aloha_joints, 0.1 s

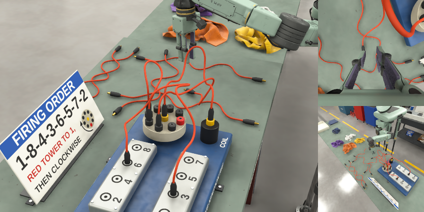R joints -81 109 79 83 74 110 -162, 636 334 190, -11 5 -99, 40 92 0, 28. Torso joints 619. Base. Camera 146 1606 911, 35 -74 -57, -90 -43 0
[-1.409, 1.906, 1.372, 1.454, 1.294, 1.917, -2.832, 0.24, 0.619, 0.000, 0.000, 0.000]

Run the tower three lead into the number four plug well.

[-1.409, 1.905, 1.373, 1.451, 1.295, 1.916, -2.830, 0.24, 0.619, -0.008, -0.028, 0.000]
